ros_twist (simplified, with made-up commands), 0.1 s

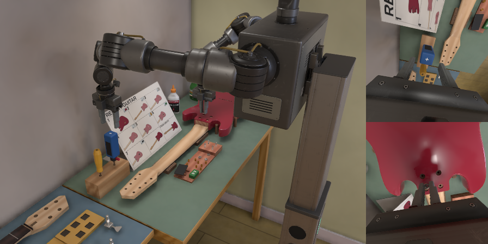R 503 -346 108, 0 0 -100, -100 1 0, 13. L 635 204 273, 0 0 -100, -100 2 0, 60. Base. Camera -230 1084 951, 45 -75 -49, -86 -51 -1

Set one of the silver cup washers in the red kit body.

right_twist: {linear: {x: 0.020, y: -0.056, z: 0.001}, angular: {x: 0.00, y: 0.00, z: 0.00}}
right_gripper: {position: 0.000}
left_twist: {linear: {x: 0.000, y: 0.000, z: 0.000}, angular: {x: 0.00, y: 0.00, z: 0.00}}
left_gripper: {position: 0.060}
cmd_vel: {linear: {x: 0.000, y: 0.000}, angular: {z: 0.00}}
